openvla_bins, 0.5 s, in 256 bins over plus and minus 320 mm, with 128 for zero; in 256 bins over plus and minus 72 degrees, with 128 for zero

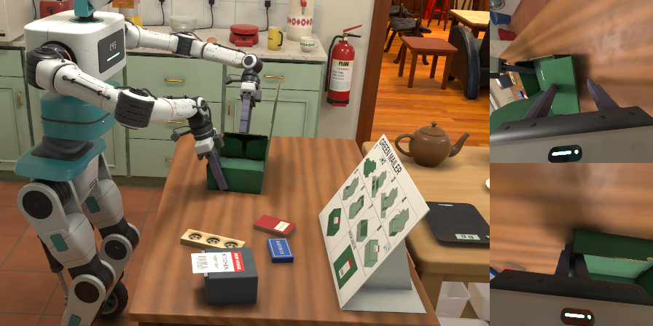R -66 67 1769, 32 88 35, 12 -40 91, 9. L -3 -103 2004, -11 97 -20, 7 21 98, 80. Base. Camera 1614, 5 -91 -41

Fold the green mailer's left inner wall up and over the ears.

128 128 128 128 128 128 0 121 131 113 139 129 126 121 128 128 128
